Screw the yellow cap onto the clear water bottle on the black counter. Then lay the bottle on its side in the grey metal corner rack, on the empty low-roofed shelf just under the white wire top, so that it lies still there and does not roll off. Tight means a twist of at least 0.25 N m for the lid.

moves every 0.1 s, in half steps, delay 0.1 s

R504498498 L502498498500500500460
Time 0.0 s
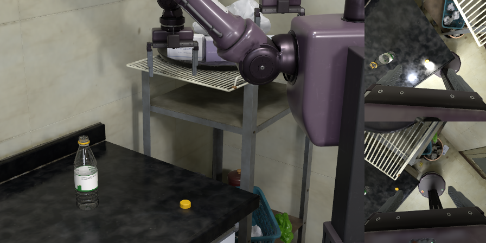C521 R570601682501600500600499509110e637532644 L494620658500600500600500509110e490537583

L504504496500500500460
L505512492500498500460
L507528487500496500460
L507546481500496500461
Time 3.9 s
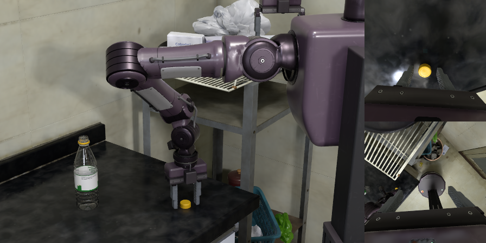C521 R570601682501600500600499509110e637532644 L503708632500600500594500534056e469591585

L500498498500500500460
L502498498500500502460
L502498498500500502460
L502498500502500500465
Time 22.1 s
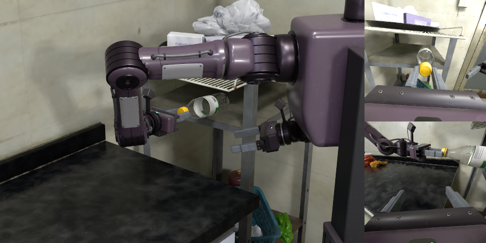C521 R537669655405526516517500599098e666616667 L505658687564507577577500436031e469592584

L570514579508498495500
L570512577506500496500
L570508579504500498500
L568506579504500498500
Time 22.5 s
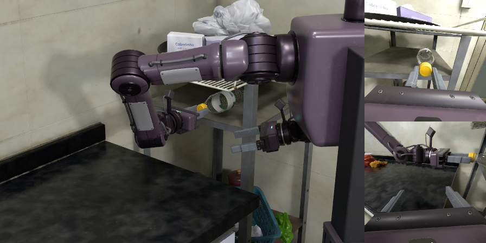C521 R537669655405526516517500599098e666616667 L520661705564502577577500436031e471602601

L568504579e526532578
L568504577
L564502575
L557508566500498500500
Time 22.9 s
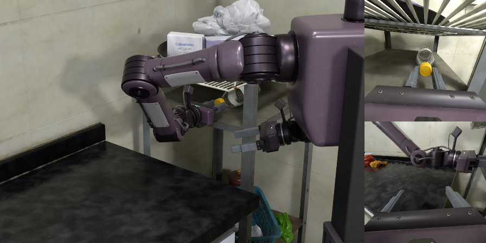C521 R537669655405526516517500599098e666616667 L535663723564500577577500436031e477609617

L548510554
L537514539
L526514526
L515512513
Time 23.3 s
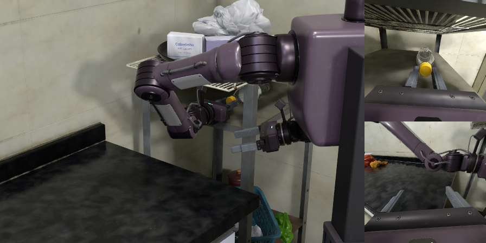C521 R537669655405526516517500599098e666616667 L543666733563500577577500437031e483614625

L506508506
L504506500
hold
L502502498
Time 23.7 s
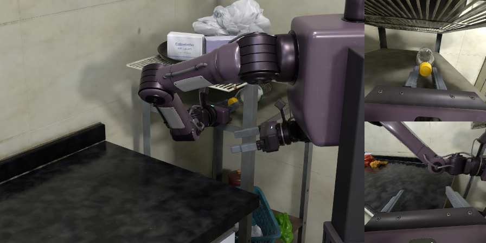C521 R537669655405526516517500599098e666616667 L544667734563499578578500437031e485616626

hold
hold
L502500498498500502519
hold
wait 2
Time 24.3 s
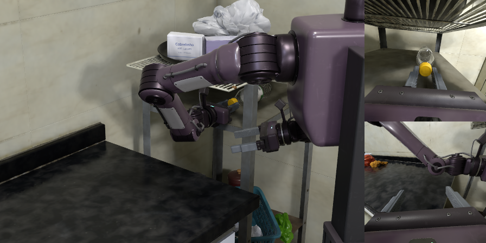C521 R537669655405526516517500599098e666616667 L544668734563500577577500437041e485616626

hold
hold
L502498496
L495498488
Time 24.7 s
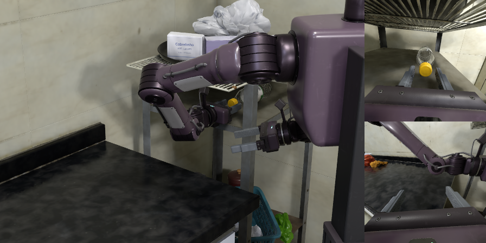C521 R537669655405526516517500599098e666616667 L544668734563500577577500437050e485616626

L486496479
L475494464e485486483
L464492451
L453486440498500502500
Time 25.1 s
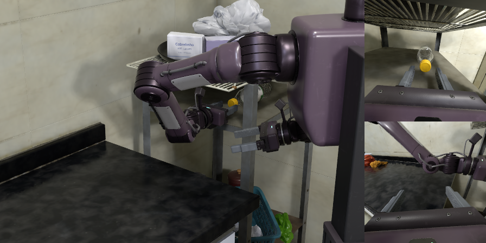C521 R537669655405526516517500599098e666616667 L538667727563500578578500437050e480612621

L446482432494502504500
L444474428492502507500
L446474428492500507500
L460478445494500506500
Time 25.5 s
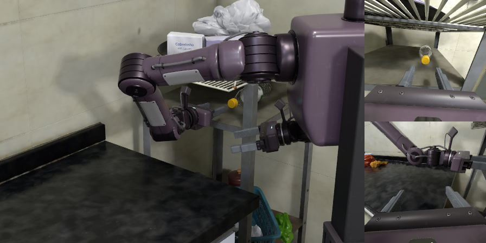C521 R537669655405526516517500599098e666616667 L525663712563507577578500437050e472602605

L475486464494502504500
L489492483
hold
hold
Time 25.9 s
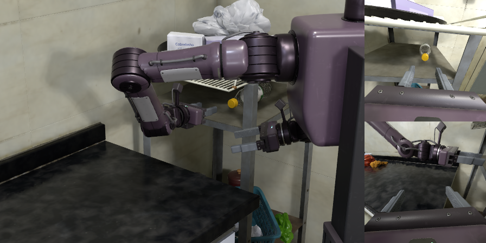C521 R537669655405526516517500599098e666616667 L521661707563510577577500436050e470599599

hold
hold
hold
hold
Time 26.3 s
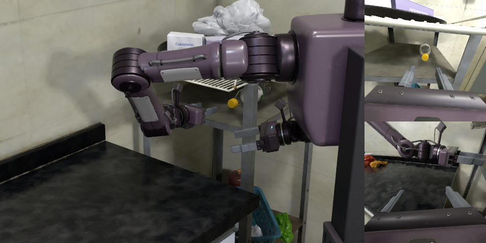C521 R537669655405526516517500599098e666616667 L521661707563510577577500436050e470599599

hold
hold
hold
hold
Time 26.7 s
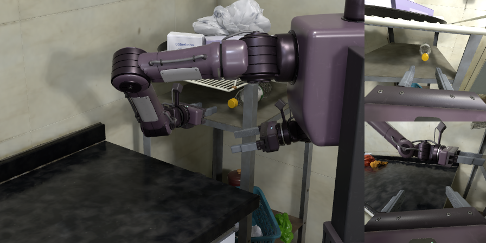C521 R537669655405526516517500599098e666616667 L521661707563510577577500436050e470599599

done
